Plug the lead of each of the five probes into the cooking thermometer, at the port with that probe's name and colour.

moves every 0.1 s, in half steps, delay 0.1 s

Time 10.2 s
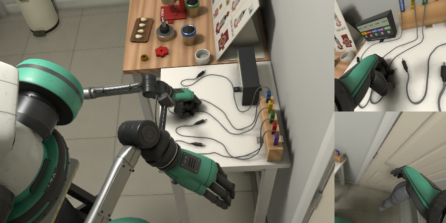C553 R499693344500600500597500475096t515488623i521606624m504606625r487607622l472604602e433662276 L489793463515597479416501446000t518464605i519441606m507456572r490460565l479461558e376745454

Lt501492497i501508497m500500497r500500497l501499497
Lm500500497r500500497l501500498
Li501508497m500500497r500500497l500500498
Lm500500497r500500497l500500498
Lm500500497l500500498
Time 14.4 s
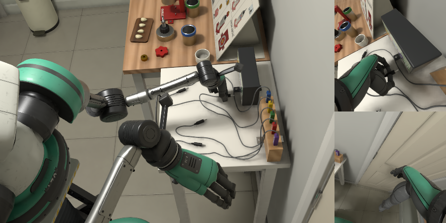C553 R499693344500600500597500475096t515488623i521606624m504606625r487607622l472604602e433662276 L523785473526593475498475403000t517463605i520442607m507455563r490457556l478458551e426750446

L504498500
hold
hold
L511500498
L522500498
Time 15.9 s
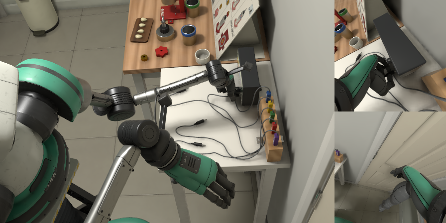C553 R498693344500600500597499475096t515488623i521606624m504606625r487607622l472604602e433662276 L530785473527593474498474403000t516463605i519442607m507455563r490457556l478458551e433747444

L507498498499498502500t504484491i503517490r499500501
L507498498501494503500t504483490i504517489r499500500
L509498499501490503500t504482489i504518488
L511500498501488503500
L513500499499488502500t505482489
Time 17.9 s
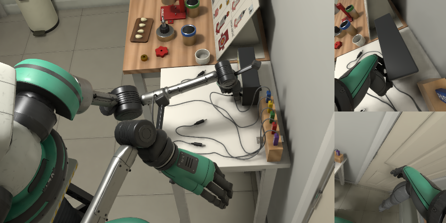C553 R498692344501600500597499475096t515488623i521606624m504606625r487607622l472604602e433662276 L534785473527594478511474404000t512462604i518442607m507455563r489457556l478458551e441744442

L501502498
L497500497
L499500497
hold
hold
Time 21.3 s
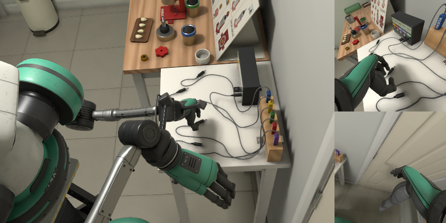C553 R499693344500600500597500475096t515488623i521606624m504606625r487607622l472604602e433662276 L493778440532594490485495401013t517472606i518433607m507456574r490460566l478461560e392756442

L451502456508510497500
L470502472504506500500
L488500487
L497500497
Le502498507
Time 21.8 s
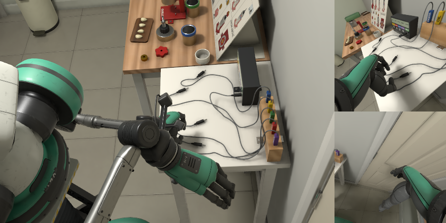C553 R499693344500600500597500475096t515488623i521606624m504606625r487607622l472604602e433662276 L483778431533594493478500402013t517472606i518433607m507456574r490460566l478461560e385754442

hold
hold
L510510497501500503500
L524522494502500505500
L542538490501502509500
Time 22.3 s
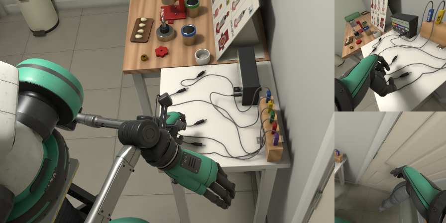C553 R498693344500600500597499475096t515488623i521606624m504606625r487607622l472604602e433662276 L485780431532595493478500402013t517472606i518433607m507456574r490460566l478461560e388755441

L550550487502502511500
L538550491
L517544496501500503500
L503532499e502500501
L500518500500500500500
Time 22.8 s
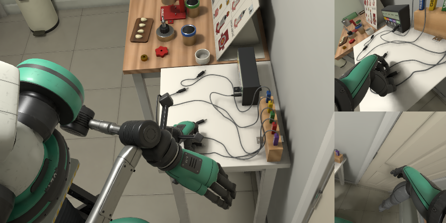C553 R499693344500600500597500475096t515488623i521606624m504606625r487607622l472604602e433662276 L493791429525597494477500403013t517472606i518433607m507456574r490460566l478461560e396758438

L497508501
L500502500
L500502500
Lt501501501
Lt501498501i500502500
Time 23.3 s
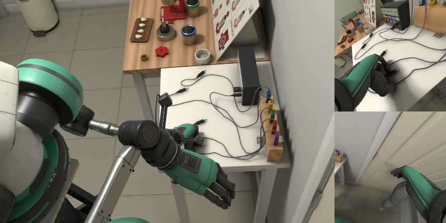C553 R499693344500600500597500475096t515488623i521606624m504606625r487607622l472604602e433662276 L493793429525597494477500403012t517472606i518433607m507456574r490460566l478461560e396757438

Lt500496501i500505501
Lt500496501
Li501505500
Lt500498500i501505500
Lt500498500i501505500
Lt500498500i500505500
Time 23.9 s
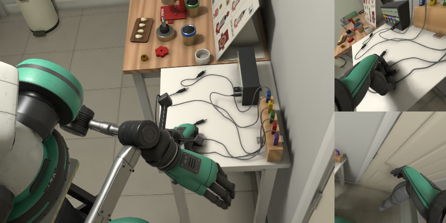C553 R499693344500600500597500475096t515488623i521606624m504606625r487607622l472604602e433662276 L493793429525597494477500403005t518468606i518440608m507456574r490460566l478461560e396757438

Lt500497500i500505500
Lt500499500i500501500
Lt500497498i501504498r500500499l501500499
Lt501493496i502508495m500500497r500500497l501500497
Lt501490495i502511494
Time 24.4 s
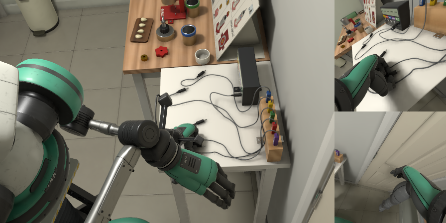C553 R499693344500600500597500475096t515488623i521606624m504606625r487607622l472604602e433662276 L493793429525597495477500403002t518466606i519443608m507456574r490460566l478461560e396757438

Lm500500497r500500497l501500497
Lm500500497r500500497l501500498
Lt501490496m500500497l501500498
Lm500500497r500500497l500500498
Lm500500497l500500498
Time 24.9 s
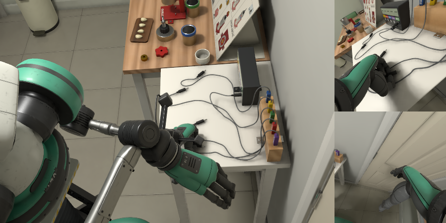C553 R499693344500600500597500475096t515488623i521606624m504606625r487607622l472604602e433662276 L493793429525597495477500403000t517465606i519445607m507456568r490460561l479461555e396757438

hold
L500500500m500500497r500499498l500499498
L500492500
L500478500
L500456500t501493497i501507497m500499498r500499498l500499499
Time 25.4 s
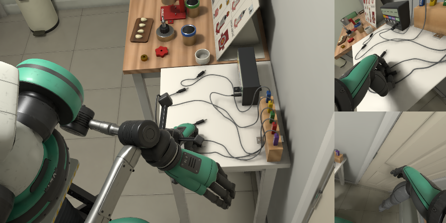C553 R499693344500600500597500475096t515488623i521606624m504606625r487607622l472604602e433662276 L493791429525597494477500403000t517465606i519445608m507456564r490459558l479460552e396757438

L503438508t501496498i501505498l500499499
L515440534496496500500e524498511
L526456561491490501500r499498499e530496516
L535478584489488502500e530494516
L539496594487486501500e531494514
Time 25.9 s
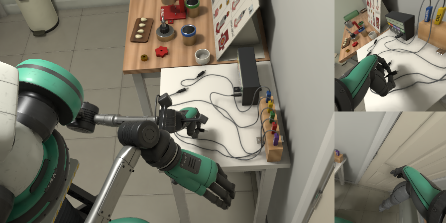C553 R499693344500600500597500475096t515488623i521606624m504606625r487607622l472604602e433662276 L497779438525596491482496402001t518465606i519444608m507455563r490457556l478459551e401757440

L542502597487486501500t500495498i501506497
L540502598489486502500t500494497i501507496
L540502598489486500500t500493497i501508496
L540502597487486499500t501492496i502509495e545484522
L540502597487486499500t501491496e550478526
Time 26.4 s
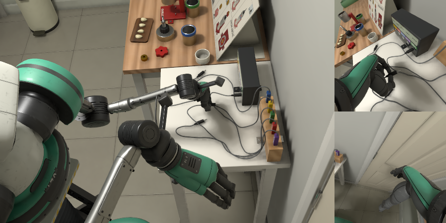C553 R499693344500600500597499475096t515488623i521606624m504606625r487607622l472604602e433662276 L509780466525595481496481402000t517465606i519445608m507455563r490457556l478459551e414754445

L542504593489486502500t501490495i502510494e555474523
L550512572491488501500e558474516
L555520547496492500500
L547520522
L532516506
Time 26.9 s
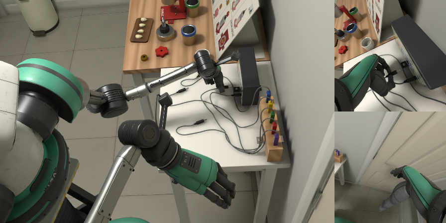C553 R499693344500600500597500475096t515488623i521606624m504606625r487607622l472604602e433662276 L522784483526593476505473404000t518465606i519445608m507455563r490457556l478459551e429747449

L516508497
L505502498t501491496i502509495
Lt500494498i501506497
Lt501496498i501505497
hold
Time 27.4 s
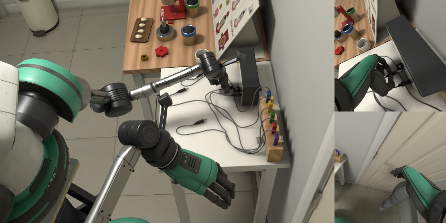C553 R499693344500600500597500475096t515488623i521606624m504606625r487607622l472604602e433662276 L524785483526594476505474403000t517465606i519445609m507455563r490457556l478459551e430747448

Lt501495498
L502500501501502498500
L510498502501506498500
L515498501499508497500
L516498502
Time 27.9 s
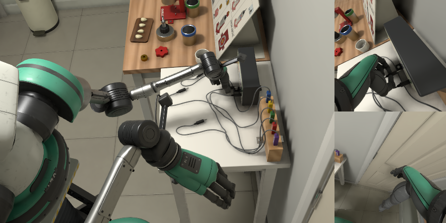C553 R499693344500600500597500475096t515488623i521606624m504606625r487607622l472604602e433662276 L526785483526593476502475403001t518466606i519445608m507455563r490457556l478459551e431747448

L516500502500502500500
L515500499
L511498500
Lt501494497i501506496
Lt501493497i501507496
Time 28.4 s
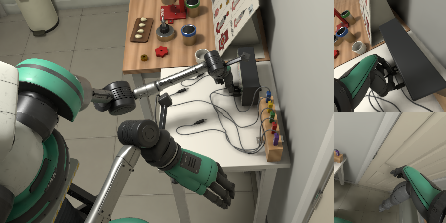C553 R498693344500600500597499475096t515488623i521606624m504606625r487607622l472604602e433662276 L529785483526593475500474403001t517466606i519445608m507455563r490457556l478459551e434745448

Lt501492496i501508495
Lt502491496i502509495
L505500498t503487493i503513492m500500501r500500501
L505500498500496500500t504481488i504518487
L508498497500494500500t504480488
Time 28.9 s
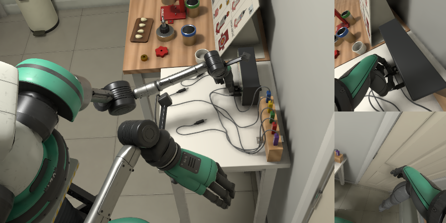C553 R498693344500600500597499475096t515488623i521606624m504606625r487607622l472604602e433662276 L529785483526593475501474403000t516465606i519445608m507455563r490457556l478459551e434745448

L510498497499492502500i504519486r500500499
L511500500499490502500m500500499
L511500500501490503500
L513498499501492503500
L520496499
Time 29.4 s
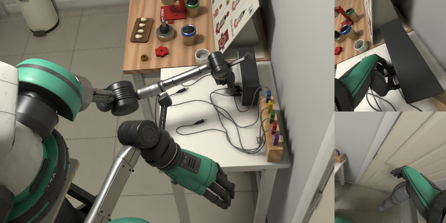C553 R498693344500600500597499475096t515488623i521606624m504606625r487607622l472604602e433662276 L530785483526594478509475404000t516465606i519445608m507455563r490457556l478459551e437744447

L524494498
L529496496
L534500496
L534502496
L534502496
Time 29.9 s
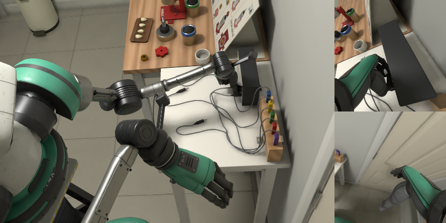C553 R497692344501600500597499475096t515488623i521606624m504606625r487607622l472604602e433662276 L532785483526594478511475404000t513464605i519445608m507455563r490457556l478459551e441741446

hold
hold
hold
hold
L523502496
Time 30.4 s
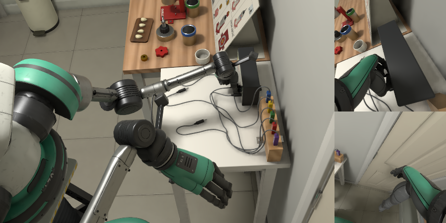C553 R497692344501600500597499475096t515488623i521606624m504606625r487607622l472604602e433662276 L533785483526594478511475404000t512464605i519445608m507455563r490457556l478459551e442741446

L518502498
L510500497
L503500497
L501500498
L496500499
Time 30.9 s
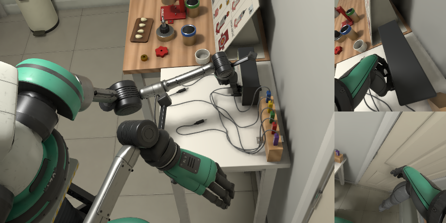C553 R498693344500600500597499474096t515488623i521606624m504606625r487607622l472604602e433662276 L532785483527594478510475404000t514464605i519445608m507455563r490457556l478459551e440743446

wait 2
Lt504483490i503517488
Li503517489
Lt503489494i502511493
Lt501496498i501504498
Lt500501500i501500500
Lt500501500i500499500
Lt500502500i500498500
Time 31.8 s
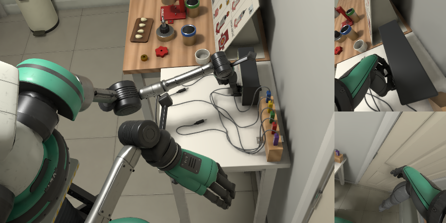C553 R499693344500600500597500475096t515488623i521606624m504606625r487607622l472604602e433662276 L532785483527594478510475404001t515465606i519444609m507455563r490457556l478459551e439743446

Lt500503500
Lt500506501i499493500m500500502r500501501l500501501
Lt501509501i498489499m500501506r500501502l501502503
Lt502506501i499492499m500502507r500502506l501502505
Lt502501500m499501507r500501504
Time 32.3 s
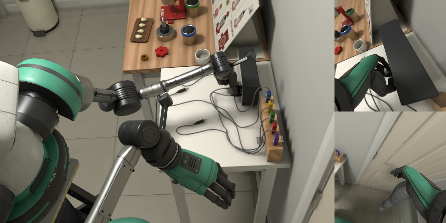C553 R499693344500600500597500475096t515488623i521606624m504606625r487607622l472604602e433662276 L532785483526594478510475404015t516474607i518433608m507457568r490459559l479461554e439743446

Lm499500506
Lr500502503l500500502
Li499500500r500502503
Lr500501503l500500502
L498496499r500500502
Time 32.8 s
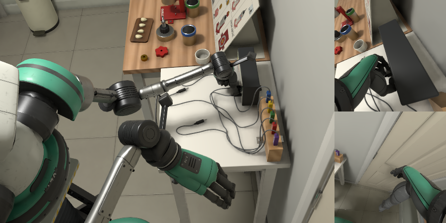C553 R499693344500600500597500475096t515488623i521606624m504606625r487607622l472604602e433662276 L532785483526594478510475404013t517473606i517433608m506457574r490461564l478461557e439743446

L496488500l501500502
L489478502m500500501r500499501
L474468505502494501500r500499501
L460462510504486500500
L448476519508478501500
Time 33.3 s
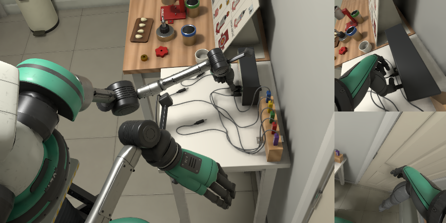C553 R499693344500600500597500475096t515488623i521606624m504606625r487607622l472604602e433662276 L526779484528594481515476404013t517473606i517433608m506457574r490460566l479461559e435745448

L441492525512472502500e464516510
L441500527513470501500e463514507
L441502527513470501500
L441502527515470501500
L441504527514468503500
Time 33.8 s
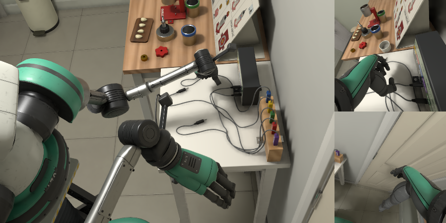C553 R499693344500600500597500475096t515488623i521606624m504606625r487607622l472604602e433662276 L512778491530595498538486408013t517473606i517433608m506457574r490460566l479461559e427748449

L441502527512468502500
L443502527513470501500
L445502526513470501500
L450502524512472502500
L464500516510480502500e487502506
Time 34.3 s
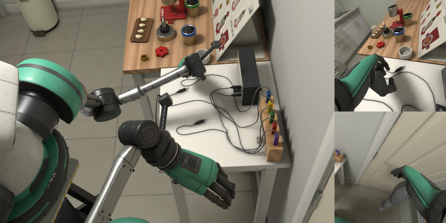C553 R499693344500600500597500475096t515488623i521606624m504606625r487607622l472604602e433662276 L495778500526594520564498423013t517473606i517433608m506457574r490460566l479461559e419752447

L477500510506488502500
L490500505
L497500501500498500500
L500500500
hold
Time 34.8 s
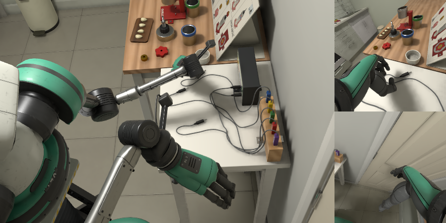C553 R499693344500600500597500475096t515488623i521606624m504606625r487607622l472604602e433662276 L492779501525594523569500427013t517473606i517433608m506457574r490460566l479461559e418752448

hold
L506508507499500502500
L515518516497500503500
L528532528493500506500
L534544534492502510500
L527548530493502508500
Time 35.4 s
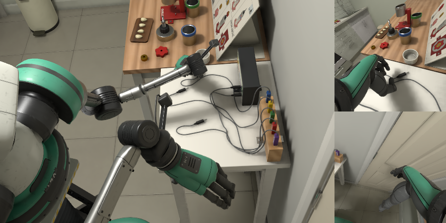C553 R499693344500600500597499475096t515488623i521606624m504606625r487607622l472604602e433662276 L496784506521596520569500427013t517473606i517433608m506457574r490460566l479461559e425749449

L515544516
L503528510
L495516509500500500500
L493512506
L497512503
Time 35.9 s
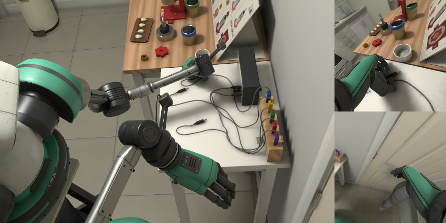C553 R499693344500600500597500475096t515488623i521606624m504606625r487607622l472604602e433662276 L498793510518597518568500427013t517473606i517433608m506457574r490460566l479461559e428747450

hold
hold
L497508501t500500501
hold
hold
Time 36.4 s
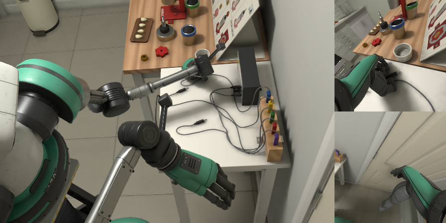C553 R499693344500600500597500475096t515488623i521606624m504606625r487607622l472604602e433662276 L498793510519597518568500427013t517473606i517433608m506457574r490460566l479461559e428747449

hold
Li501505500
hold
Li501505500
Li500505500
Li500505500
Li500505500
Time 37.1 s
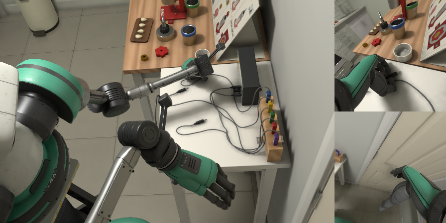C553 R499693344500600500597500475096t515488623i521606624m504606625r487607622l472604602e433662276 L498793510519597518568500427010t517473606i518439608m506457574r490460566l479461559e428747449

Li501505500
Li501505500
Li501505500
Li501505499
Li501505499
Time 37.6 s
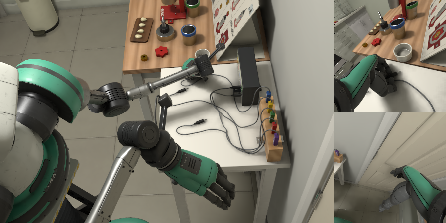C553 R499693344500600500597500475096t515488623i521606624m504606625r487607622l472604602e433662276 L498793510519597518568500427006t517472606i519446608m506457574r490460566l479461559e428747449

Li500505499
Lt500498500i500502499
Lt501493498i501505496m500500497r500500498l500500498
Lt501489497i502508494r500500497
Lt501489496i502510493m500500497l501500497
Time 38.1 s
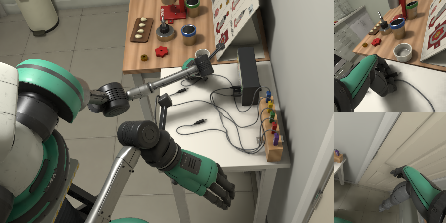C553 R499693344500600500597500475096t515488623i521606624m504606625r487607622l472604602e433662276 L498793510519597517568500427003t518471606i520449608m506457574r490460566l479461559e428747449

Lm500500497r500500497
Lt500491496i503512493m500500497r500500497l501499497
Li503513492m500500497
Lt500491495m500500497r500500497l500500498
Lm500500497l500500498
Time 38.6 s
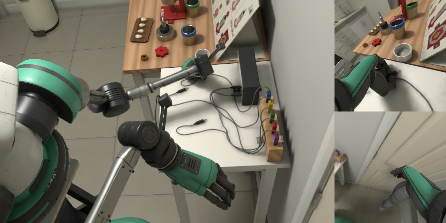C553 R499693344500600500597500475096t515488623i521606624m504606625r487607622l472604602e433662276 L498793510519597518568500427000t519467607i519447609m506456568r490460561l479460555e428747449

Lm500500497r500499497l500500498
L499504502
L499494502m500499497l500499498
L499472502
L499446502i503514491r499499499
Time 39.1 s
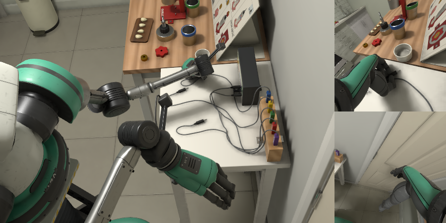C553 R499693344500600500597500475096t515488623i521606624m504606625r487607622l472604602e433662276 L498792510519597518568500427000t519467607i519447609m506456565r490459558l479460552e428747450

L505436493498508499500
L515446482493520497500e491496514
L523466474491528496500r500499499l500499500
L527486474489532496500
L529500475487534495500
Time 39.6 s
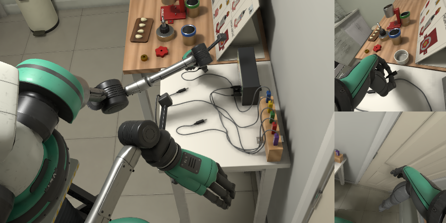C553 R499693344500600500597500475096t515488623i521606624m504606625r487607622l472604602e433662276 L501780507522597511559496419000t519467607i519447609m506455563r490458557l478459551e426747452

L530502473487534495500
L530502473489534494500
L530500473489534494500
L530500473488534493500
L530502473487534495500
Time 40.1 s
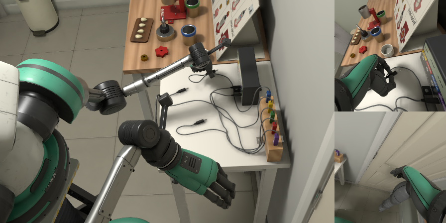C553 R499693344500600500597500475096t515488623i521606624m504606625r487607622l472604602e433662276 L511780498527596490527483405000t519467607i519447609m506455563r490458556l478458551e424748452

L537508476489530496500
L549518482491524496500
L552522488494516498500
L543518495
L526512499
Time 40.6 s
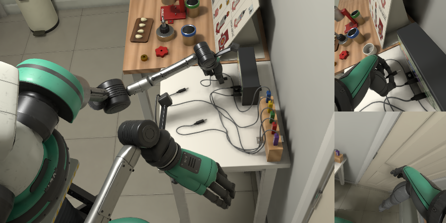C553 R499693344500600500597499475096t515488623i521606624m504606625r487607622l472604602e433662276 L521783492526594477505474403000t519467607i519447609m506455563r490458556l478458551e429746451

hold
L500500500
hold
L500498500501500498500
L500500500
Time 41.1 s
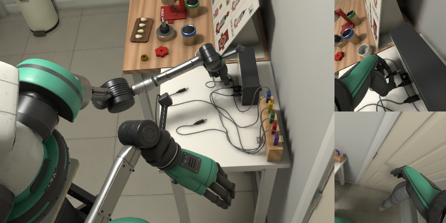C553 R499693344500600500597500475096t515488623i521606624m504606625r487607622l472604602e433662276 L524785492526594477505474403000t519467607i519447609m506455563r490458556l478458551e432745451

hold
L500500500500502500500
L504500501498506499500
L509498504499510497500
L513498505500512496500
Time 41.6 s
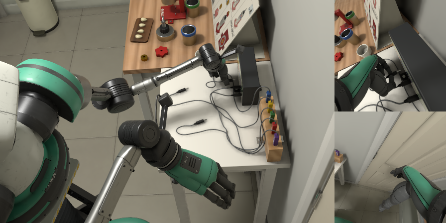C553 R499693344500600500597500475096t515488623i521606624m504606625r487607622l472604602e433662276 L525785492526593476503474403000t519467607i519447609m506455563r490458556l478458551e432744451

L516498504501512496500
L515498501
L513500501500502500500
L511500500
L509498499
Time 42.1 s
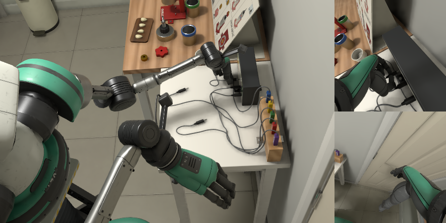C553 R499693344500600500597500475096t515488623i521606624m504606625r487607622l472604602e433662276 L528785493526593474495474404000t518467607i519447609m506455563r490458556l478458551e434743452

hold
hold
hold
L505500498500496500500t502486491i504518487
L507500498499490502500t502482488i505521483r500499500
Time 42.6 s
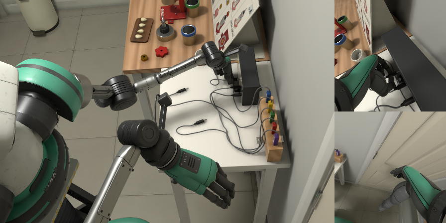C553 R498693344500600500597499475096t515488623i521606624m504606625r487607622l472604602e433662276 L529785493526593474495474404000t518467607i519447609m506455563r490458556l478458551e435742452

L510500497500488504500t503481488i505522483
L510500497500486504500
L509500499500484504500
L511500500499486504500
L518498498499492502500
